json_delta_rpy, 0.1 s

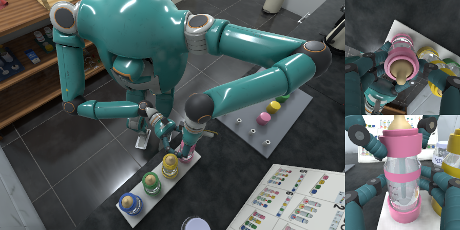R 372 250 881, 58 81 -8, 82 -58 0, 46, tips 0 -31 145, 12 32 146, -12 32 147. L 378 255 938, 1 -1 -100, 98 -19 1, 44, tips 0 31 145, 12 -30 146, -12 -31 147. Base. Camera 624 222 1536, -51 -6 -86, -17 99 3

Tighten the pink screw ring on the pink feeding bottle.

{"right": {"grip": 0.25}, "left": {"position": {"x": 0.1, "y": -0.6, "z": 0.2}, "rotation": {"roll": -0.2, "pitch": 0.3, "yaw": -12.8}, "grip": 0.23}}
